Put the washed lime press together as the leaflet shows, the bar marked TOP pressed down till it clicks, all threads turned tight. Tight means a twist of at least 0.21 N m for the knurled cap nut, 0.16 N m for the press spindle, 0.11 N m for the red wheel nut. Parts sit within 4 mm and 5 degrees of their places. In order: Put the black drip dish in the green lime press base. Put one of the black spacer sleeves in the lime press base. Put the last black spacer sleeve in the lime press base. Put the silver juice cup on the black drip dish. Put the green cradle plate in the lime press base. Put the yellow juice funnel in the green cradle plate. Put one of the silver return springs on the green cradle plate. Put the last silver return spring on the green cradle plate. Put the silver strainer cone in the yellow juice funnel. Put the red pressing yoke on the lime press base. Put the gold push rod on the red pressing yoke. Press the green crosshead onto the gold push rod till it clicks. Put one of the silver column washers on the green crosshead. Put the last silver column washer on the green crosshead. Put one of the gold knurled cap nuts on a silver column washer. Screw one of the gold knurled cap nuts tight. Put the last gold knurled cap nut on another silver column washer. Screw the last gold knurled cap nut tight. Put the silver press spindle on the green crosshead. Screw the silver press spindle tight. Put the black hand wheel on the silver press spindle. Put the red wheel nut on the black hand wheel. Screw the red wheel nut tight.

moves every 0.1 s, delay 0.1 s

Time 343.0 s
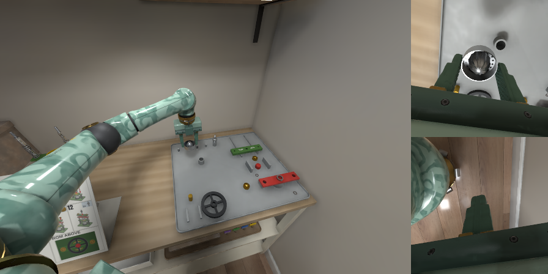C538 R576739227511598517591483537000e566618191 L476605373501600500596499527052e425558322 E520538

L448479508
L448479507
L448479506
L448479505500499500500
L447480503
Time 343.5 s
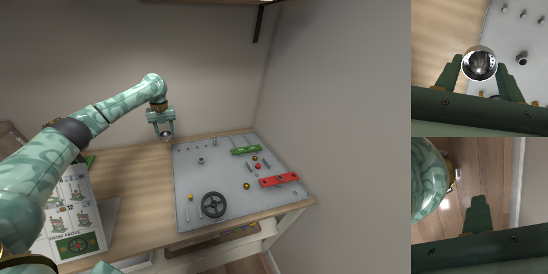C538 R576739227511598517591483537000e566618191 L449594377500600500596500528052e410552318 E520538

L447480502
L447480501
L447480500500499501500
L447480498
L447480496500499500500
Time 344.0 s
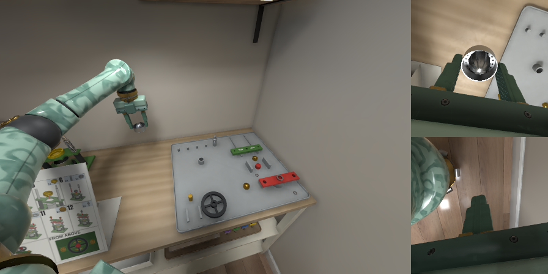C538 R576739227511598517591483537000e566618191 L421584378500600500596500529052e398547312 E520538

L448481494
L448481493
L447481492500499501500
L447482490
L448484487500499501500
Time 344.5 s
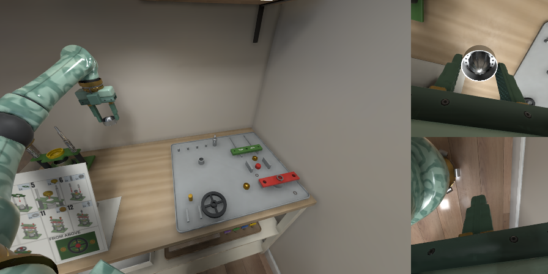C538 R576739227511598517591483537000e566618191 L394574374501600500595499530052e390542306 E520538

L450487485
L456494485500499500500
L466500487500498500500
L480502492
hold
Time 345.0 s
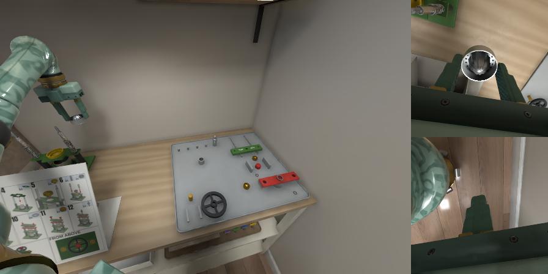C538 R576739227511598517591483537000e566618192 L370570367501600500595499532052e385540301 E520538

hold
L501499500500500501500
hold
hold
B498503499
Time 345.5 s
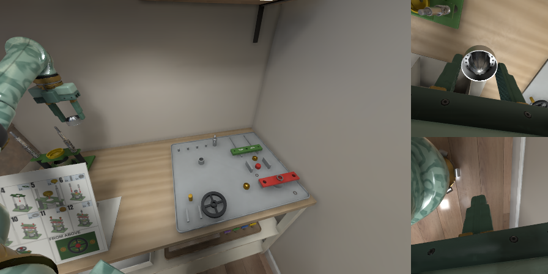C538 R576739227511598517591483537000e566618191 L368570366500600500595500532052e385540301 E520538

B495508498
B492514497
B488519497
B485524496
B483528494
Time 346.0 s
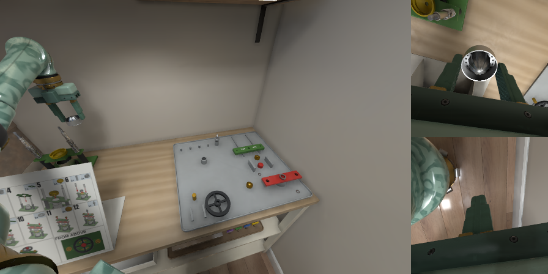C538 R576739227511598517591483537000e566618191 L368570366500600500595500532052e384540300 E520538

B480532493
B478534493
B477536493
B477537493
B477537493
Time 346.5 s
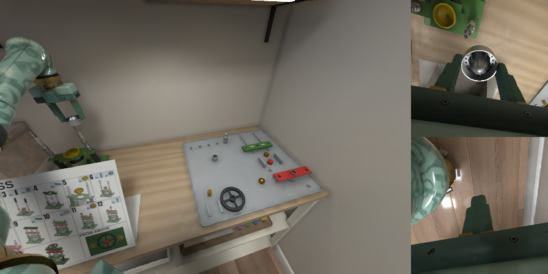C538 R576739227511598517591483537000e566618192 L368570366500600500595500532052e385540301 E520538

B478537493
B479535493
B481531494
B483527495
B486523496
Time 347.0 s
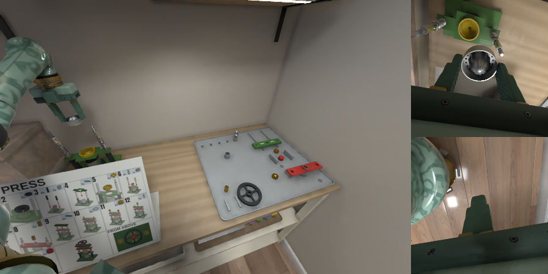C538 R576739227511598517591483537000e567618191 L368570366500600500595500532052e385540301 E520538

B489518496
B492512497
B496507499
hold
hold
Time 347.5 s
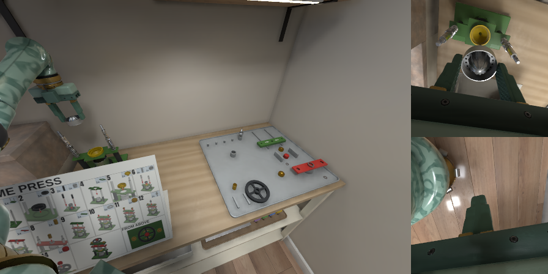C538 R576739227511598517591483537000e567618192 L368570367500600500595500532052e385540301 E520538

hold
hold
hold
hold
L500502500
L500516499
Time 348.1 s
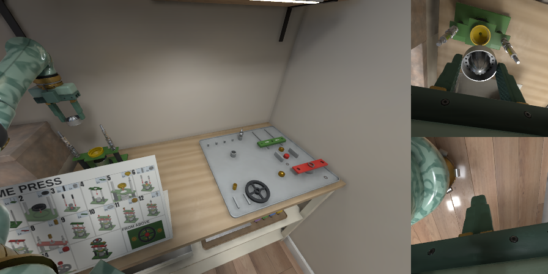C538 R576739227511598517591483537000e566618191 L368570366500600500595500532052e385540300 E520538

L500533499
L500546499
L500550499500500499500
L500547499
L500542499
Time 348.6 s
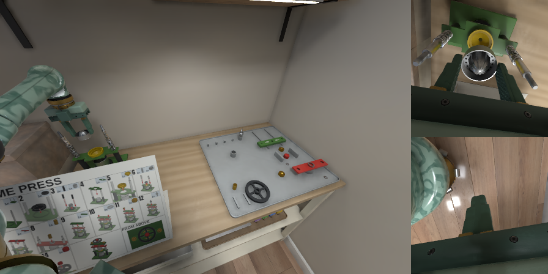C538 R576739227511598517591483537000e566618191 L368590366500600500595500532052e381546297 E520538

L500534499
L500526499
L500514499
hold
hold
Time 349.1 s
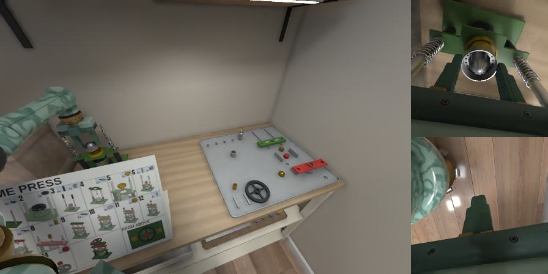C538 R576739227511598517591483537000e566618191 L368604366500600500595500532052e381551295 E520538

hold
L500500500
L501502501
L501504501
L501505500
L500505500
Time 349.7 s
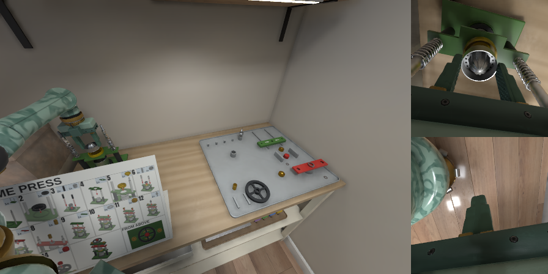C538 R576739227511598517591483537000e566618191 L368605367500600500595500532052e381551295 E520538

L500505500
L501505501
L501505500
L500505500
L500504499
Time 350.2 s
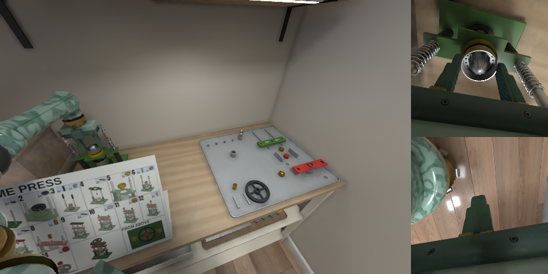C538 R576739227511598517591483537000e566618191 L369608367500600500595500532052e381552296 E520538

hold
L500501500
L500502500
L500502500
L500502499
